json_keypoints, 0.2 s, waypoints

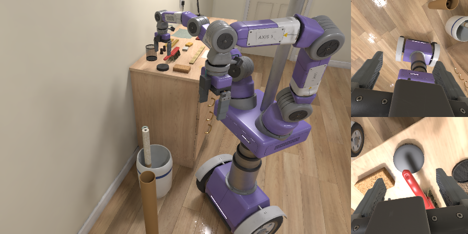R 210 -737 983, 0 0 -100, 47 -88 0, 94. L 420 170 1170, 0 0 -100, 0 -100 0, 94. Camera 799 687 1604, -35 -72 -60, -90 43 1
{"right": {"points": [210.0, -737.0, 1103.0, 183.4, -687.0, 982.8, 237.0, -787.5, 983.1]}, "left": {"points": [420.0, 169.9, 1289.8, 420.0, 112.9, 1169.8, 420.0, 226.9, 1169.8]}}

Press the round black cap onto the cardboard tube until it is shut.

{"right": {"points": [210.6, -735.8, 1076.0, 183.8, -685.7, 955.9, 237.4, -786.3, 956.1]}, "left": {"points": [420.0, 170.0, 1289.7, 420.0, 113.0, 1169.7, 420.0, 227.0, 1169.7]}}
